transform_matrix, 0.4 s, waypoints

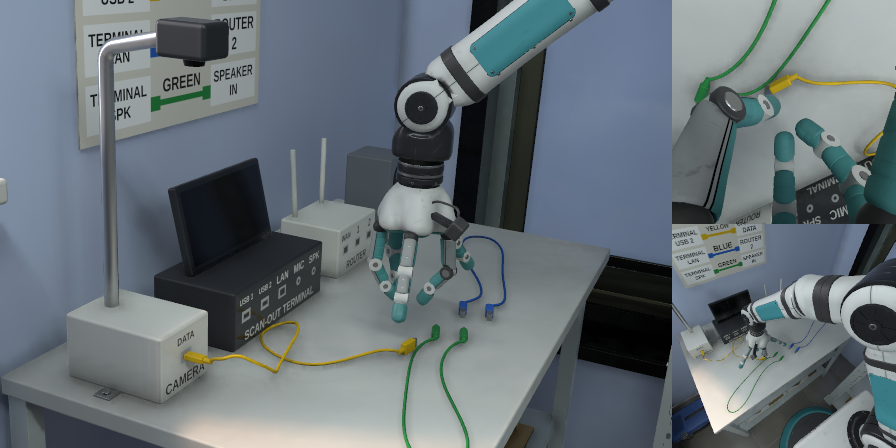R 557 135 941, 0 0 -100, 100 0 0, 21, tips 0 -19 147, 113 -37 129, 11 15 146, -10 15 146, -113 -36 129. Camera 127 1145 1376, 45 -84 -30, -87 -49 5
matrix: 0.002 1.000 0.001 0.557 1.000 -0.002 0.001 0.135 0.001 0.001 -1.000 0.941; gripper: 0.021; thumb: 0.000 -0.019 0.147; index: 0.113 -0.037 0.129; middle: 0.011 0.015 0.146; ring: -0.010 0.015 0.146; little: -0.113 -0.036 0.129

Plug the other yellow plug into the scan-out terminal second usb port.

matrix: 0.006 1.000 -0.001 0.555 1.000 -0.006 -0.001 0.135 -0.001 -0.001 -1.000 0.867; thumb: 0.000 -0.019 0.146; ring: -0.011 0.015 0.146; little: -0.113 -0.037 0.129
